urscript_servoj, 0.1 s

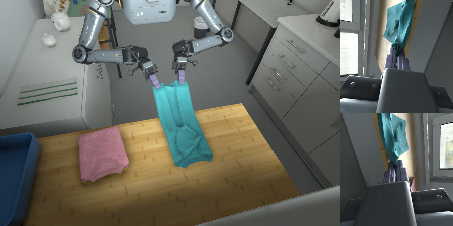R joints 25 37 -57 125 25 -58 -52, 542 -82 978, 90 24 -36, 37 0 93, 6. L joints 42 37 -77 122 35 -62 -47, 542 43 979, 90 -24 -36, -37 0 -93, 6. Torso joints 387. Base. Camera 1206 -227 1600, -60 20 -77, 28 96 3
servoj([0.4343, 0.6525, -1.0026, 2.1783, 0.4390, -1.0050, -0.9122]) # right
rq_move(238) # right
servoj([0.7265, 0.6374, -1.3524, 2.1252, 0.6148, -1.0848, -0.8154]) # left
rq_move(238) # left
set_torso([0.387])
set_base([0.000, 0.000, 0.0000])

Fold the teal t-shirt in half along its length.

servoj([0.4164, 0.6476, -0.9108, 2.2196, 0.2599, -1.0773, -0.7989]) # right
servoj([0.6982, 0.6329, -1.2592, 2.1668, 0.4744, -1.1625, -0.7529]) # left
rq_move(239) # left
